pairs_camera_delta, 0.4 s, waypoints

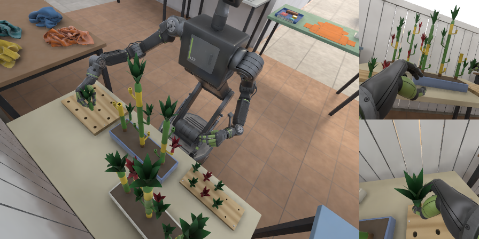R -468 -80 909, 22 94 26, -87 31 -38, 17, tips 15 27 125, 24 57 126, 7 61 125, -10 42 57, -22 42 51. L 121 96 959, -97 10 20, 17 -27 95, 28, tips 14 -25 125, 24 -68 125, 6 -69 125, -10 -41 66, -21 -40 59. Base. Camera 872, 13 -60 -79

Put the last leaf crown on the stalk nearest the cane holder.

R: position x=+81 y=-32 z=-67 rotation rx=+2.0 ry=+1.1 rz=+1.6 grip=-15 thumb thumb_x=+1 thumb_y=+11 thumb_z=-3 index index_x=-1 index_y=-7 index_z=-3 middle middle_x=-1 middle_y=-6 middle_z=-3 ring ring_x=-1 ring_y=+0 ring_z=-1 little little_x=+0 little_y=+0 little_z=+0 | L: position x=+0 y=+0 z=+0 grip=+1 thumb thumb_x=+0 thumb_y=+0 thumb_z=+0 index index_x=+0 index_y=+0 index_z=+0 middle middle_x=+0 middle_y=-1 middle_z=+0 ring ring_x=+0 ring_y=+0 ring_z=+0 little little_x=+0 little_y=+0 little_z=+0 | base forward=+0 left=+0 turn_left=+0.0
